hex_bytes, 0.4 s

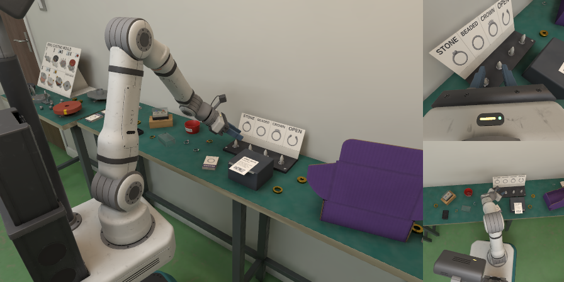R 87 555 1015, 78 62 8, 10 0 -99, 38. Base. Camera 1442, -2 50 87, 100 3 0

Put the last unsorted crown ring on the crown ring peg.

6575734759167E971EA87800800800
